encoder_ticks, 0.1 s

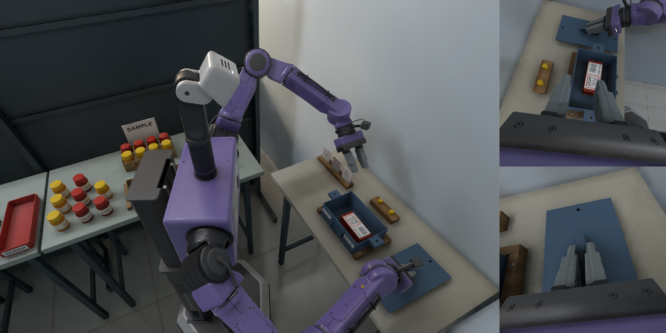R joints 48 39 124 90 27 50 11, 687 -143 43, 74 34 -58, 41 -91 0, 14. L joints 155 30 13 104 32 -42 106, 561 154 236, 33 -67 -67, -90 -44 0, 36. Torso joints 737. Base. Camera 202 -537 934, -3 71 -70, 100 1 -3
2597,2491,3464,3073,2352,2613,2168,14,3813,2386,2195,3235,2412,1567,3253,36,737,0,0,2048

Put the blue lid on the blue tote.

2636,2509,3462,3102,2391,2647,2141,0,3814,2387,2194,3236,2411,1568,3253,36,737,0,0,2048
